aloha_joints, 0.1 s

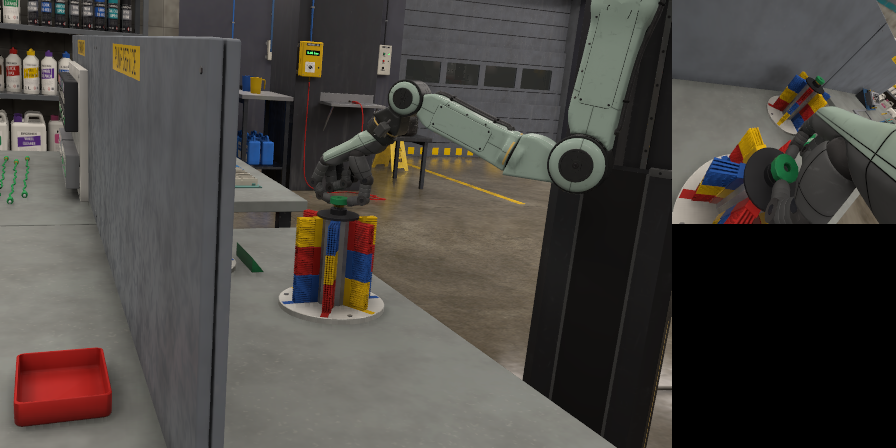R joints 83 -1 112 1 -74 0, 163 -477 215, 1 0 -100, 14 -99 0, 18, tips 22 31 128, 23 81 130, 8 55 75, -14 52 68. Torso joints 835. Base. Camera 1351 322 510, -81 -55 -23, -57 82 7
[1.444, -0.022, 1.948, 0.011, -1.284, -0.009, 0.16, 0.022, 0.031, 0.128, 0.023, 0.081, 0.130, 0.008, 0.055, 0.075, -0.014, 0.052, 0.068, 0.835, 0.000, 0.000, 0.000]

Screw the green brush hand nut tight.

[1.347, -0.025, 1.950, -0.214, -1.310, 0.327, 0.03, 0.023, 0.037, 0.126, 0.025, 0.072, 0.127, 0.008, 0.055, 0.075, -0.014, 0.052, 0.068, 0.835, 0.000, 0.000, 0.000]
